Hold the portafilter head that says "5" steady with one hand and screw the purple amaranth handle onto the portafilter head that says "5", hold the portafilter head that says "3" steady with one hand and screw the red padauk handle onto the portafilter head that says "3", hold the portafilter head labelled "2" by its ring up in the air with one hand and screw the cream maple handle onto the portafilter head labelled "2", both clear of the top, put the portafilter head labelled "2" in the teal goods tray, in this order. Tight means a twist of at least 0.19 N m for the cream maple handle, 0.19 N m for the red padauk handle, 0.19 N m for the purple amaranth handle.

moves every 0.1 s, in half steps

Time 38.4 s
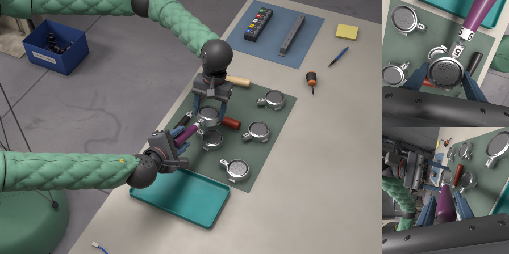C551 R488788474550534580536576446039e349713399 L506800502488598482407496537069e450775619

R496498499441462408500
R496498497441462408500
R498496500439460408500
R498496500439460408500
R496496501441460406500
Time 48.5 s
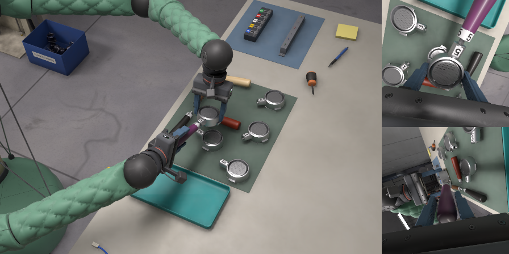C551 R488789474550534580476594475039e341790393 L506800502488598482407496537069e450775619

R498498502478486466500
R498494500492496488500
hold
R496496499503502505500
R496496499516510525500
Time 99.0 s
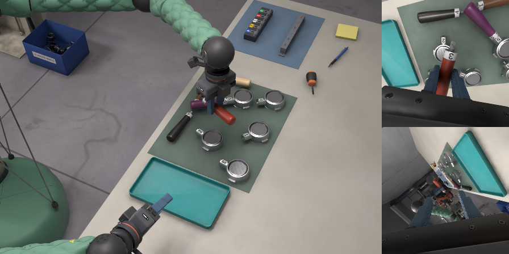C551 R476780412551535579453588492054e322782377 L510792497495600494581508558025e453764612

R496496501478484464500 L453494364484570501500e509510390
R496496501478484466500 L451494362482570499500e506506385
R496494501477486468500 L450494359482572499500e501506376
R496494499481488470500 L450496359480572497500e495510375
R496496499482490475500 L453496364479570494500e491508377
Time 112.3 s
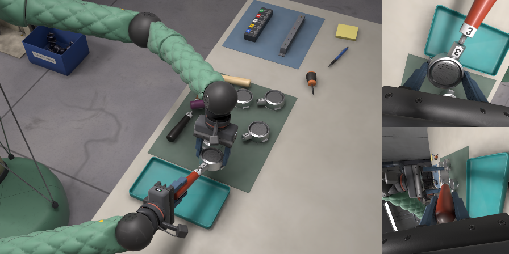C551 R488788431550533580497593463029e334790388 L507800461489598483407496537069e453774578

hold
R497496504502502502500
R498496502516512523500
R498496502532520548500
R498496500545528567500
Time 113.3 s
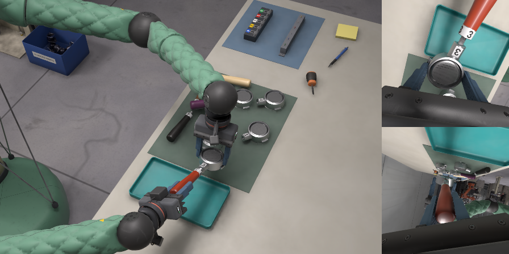C551 R489788432551533580417543535029e333780384 L507800461489598483407496536069e453774579

R498496500559538592500
R498496502561540594500e516464503
R498496502559538592500
R498496502559538594500
R498496502559538592500
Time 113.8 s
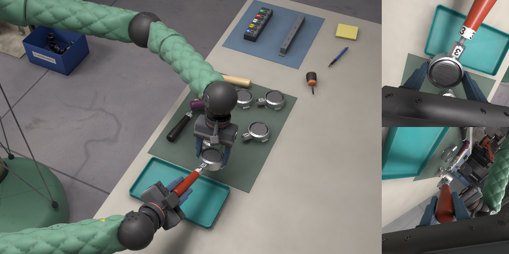C551 R489789432551533580451435558029e333770381 L507800461489598483407496536069e453774579

R498496502561540594500e521460508
R498496502559538592500
R498496502559538592500
R498496502559538592500
R498496502561538594500
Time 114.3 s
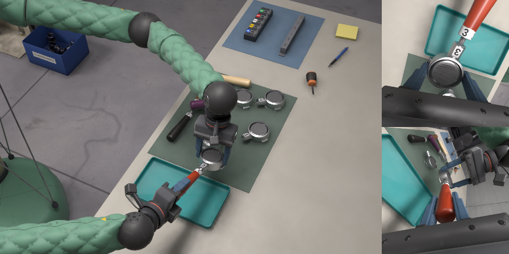C551 R489789432551533579542410510029e333757379 L507800461489598483407496536069e453774578

R498496502561538592500e527464519
R497496504561538594500 Le496504477
R497494504559538592500
R497500504559538592500e530470524 Le499510473
R498492502561538592500
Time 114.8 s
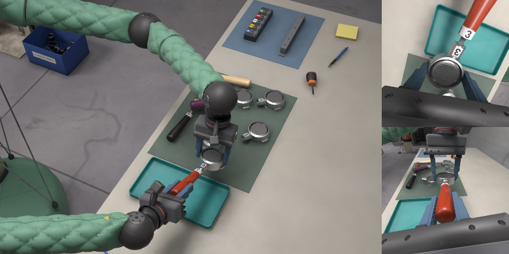C551 R489789432551534579586486451029e335743381 L507800461489598483407496536069e453774578

R498496502559538590500
R498496502563540594500
R498496502561538594500
R498496502559538592500e537472533
R498496502561540592500
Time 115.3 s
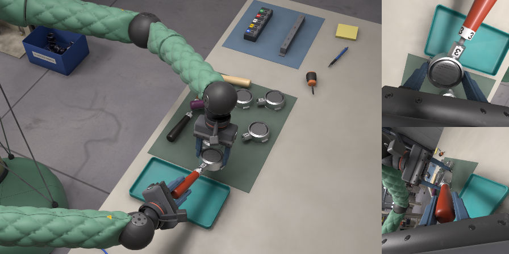C551 R489789432551533579532578447029e338731384 L507800461489598483407496536069e453774578

R498496502553534580500
R498496502542526562500
R498496502524516537500
R498496502508506514500
hold
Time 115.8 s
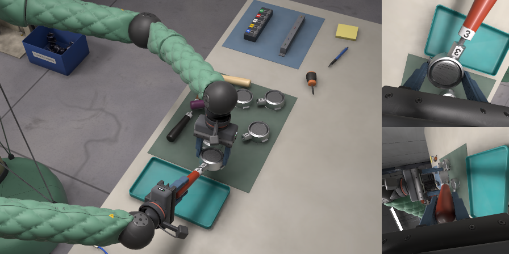C551 R489789432551534579489594467029e340724387 L507800461489598483407496537069e453774578

hold
R498496502500500498510
hold
hold
R498496502500500500500
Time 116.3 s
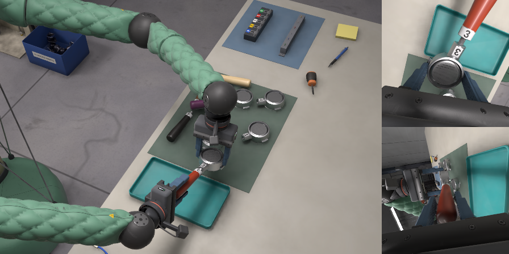C551 R489789432551533579489594468039e340724387 L507800461489598483407496537069e453774578

R496498499493496491500
R496496499479486468500e517534507
R496498499465476445500
R496498499451468422500
R496498497443464411500
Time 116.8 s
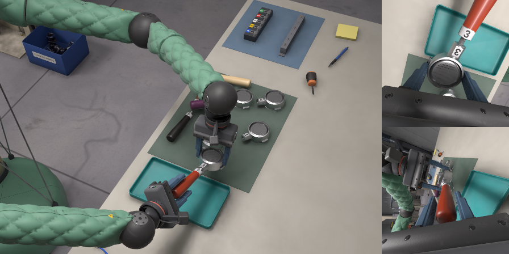C551 R489789432551533580540573444039e339729385 L507800461489598483407496537069e453774578

R496498497441462408500e508558499
R496496499439462408500
R496496501439462406500
R496496501441462408500
R496496499441460408500
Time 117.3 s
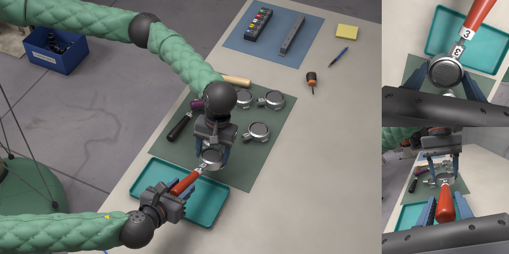C551 R489789433551534579586478454039e336742381 L507800461489598483407496537069e453775578

R496496497439460408500
R498498500439462406500
R498496502441462406500e514564511
R496496501439460406500 Le498498479
R496494501439460406500
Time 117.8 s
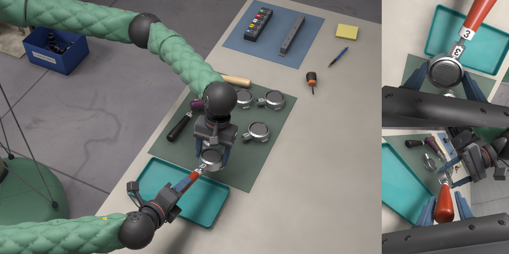C551 R489789432551534579543410510039e334755379 L507800461489598483407496537069e453775578

R498496502441462408500
R498500502441462408500
R498496500439460406500
R496496499441462406500
R496496501441462406500e519550522
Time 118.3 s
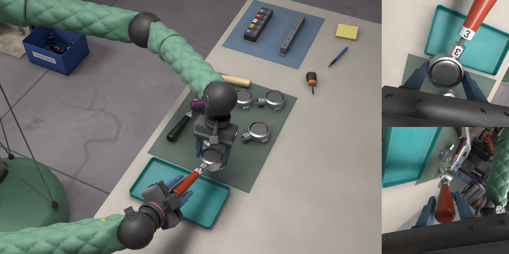C551 R489789432551533579444443560039e333769381 L507800461489598483407496537069e453774578

R496496501439460408500
R498494502441462408500
R498498500443462409500
R498498500443462411500
R498496500442464413500
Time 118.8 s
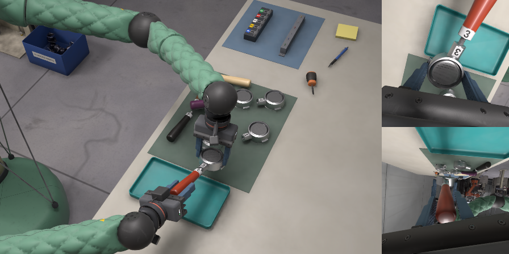C551 R489789432551533579416541537039e334780384 L507800461489598483407496537069e453774578

R496496501442464413500e522534526
R496496501443462411500
R498494502444462413500
R498498500444464415500
R498496500452470425500
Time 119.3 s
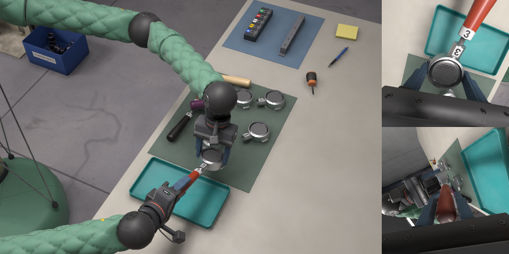C551 R489789432551534579467593482039e335788388 L507800461489598483407496537069e453774578

R496496501462474439480e519516522
R496494501478486466500
R496494499492496488500
hold
R498496500503502505500
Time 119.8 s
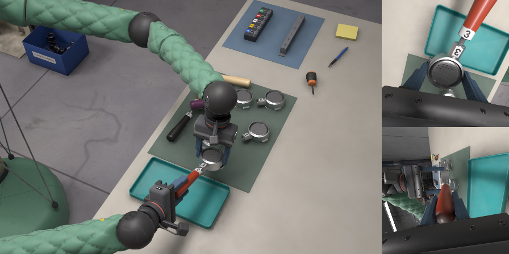C551 R489789432551533579498593463029e335790388 L507800461489598483407496537069e453774579

R498498500516510525500
R496496499532520548500
R496496499545530569500
R496494499553534582500
R496496501556536587500
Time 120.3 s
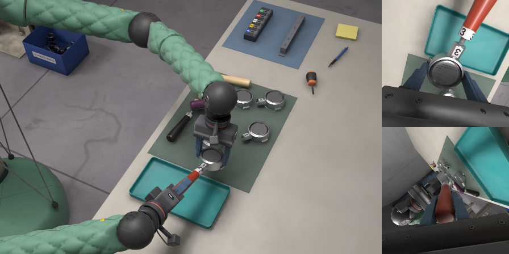C551 R489789432551533580448585498029e334786386 L507800461489598483407496536069e453774578

R496496501558536587500
R498496500557536589500e516468503
R498496500557536589500
R496496499559538592500
R496496501559538592500
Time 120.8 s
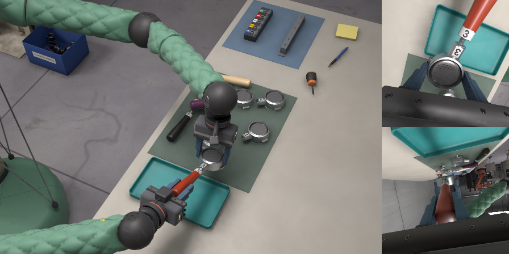C551 R489789432551533579415505553029e333777383 L507800461489598483407496536069e453774578

R496494501559538592500e517466505
R496496501559538592500
R496496499561538594500e521464508
R498496500561538594500
R498494502561538592500
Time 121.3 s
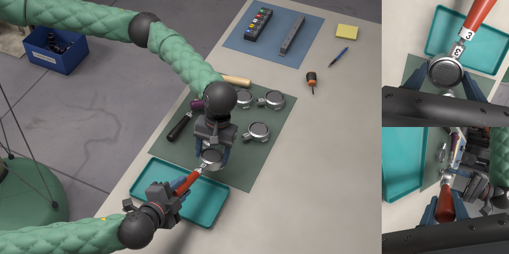C551 R489789432551533579484413547029e333766380 L507800461489598483407496536069e453774578

R498496502561538592500e522462512 L498494500498502500500
R496496501561538592500 L496494499
R496494501559536592500
R496494501561538594500
R498496502561538592500
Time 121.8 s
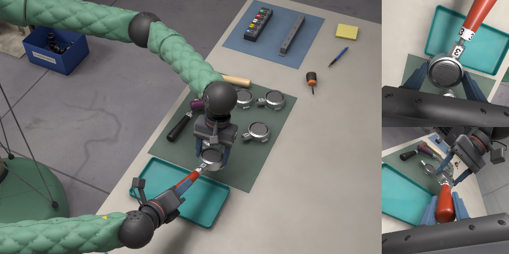C551 R489789432551534579569429485029e334752379 L507800461489598483407496537069e453774579

R498496502561538592500
R498496500561538592500e532466524 Le498500477
R498494500561538592500
R496494501563538594500
R496496501561538594500
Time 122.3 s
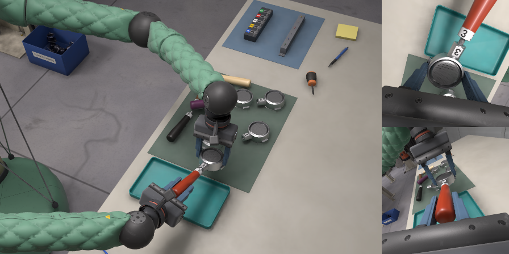C551 R489789432551533579580516442029e336739382 L507800461489598483407496537069e453774579

R498496502559538592500
R498496502561538592500
R496496501561538592500e537474533
R496496499555534583500
R498496502545526569500
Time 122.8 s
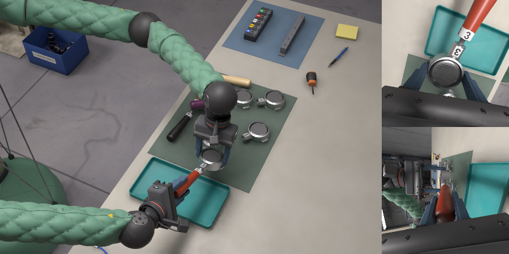C551 R489789433551533579503591459029e339726386 L507800461489598483407496537069e453774579

R498496502527516541500
R496496499511506516500
hold
hold
hold
hold
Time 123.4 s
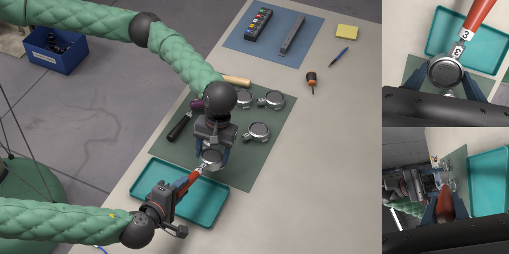C551 R489789432551534579489594467029e340724387 L507800460489598483407496537069e453774579

hold
hold
hold
R494496499500498500510
hold
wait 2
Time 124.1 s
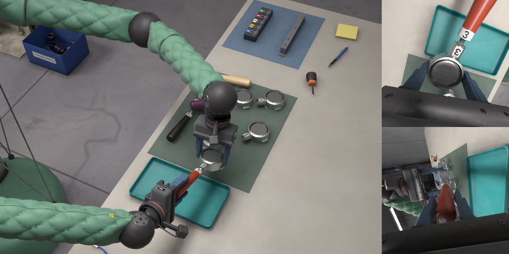C551 R489789432551534579489594467039e340724387 L507800461489598483407496537069e453774579

R498496502495496491500
R498496502483488471500
R496498499467478447500
R494498497452470427500
R496496497442464413500e509556497
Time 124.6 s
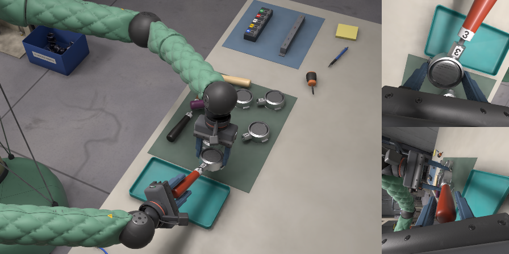C551 R489789433551533579529580448039e339729385 L507800461489598483407496537069e453774579

R496498499439460406500
R498496502439460406500
R496498499441462408500
R496496499441462408500
R496496499441462408500
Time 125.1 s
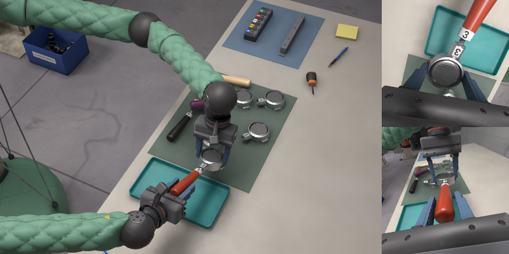C551 R489789432551534579586490450039e336743381 L507800461489598483407496537069e453774579

R496496499441462408500e513560508 Le498500477
R496496499441462408500
R498496502439462406500
R498496502441462408500
R498496502439460408500
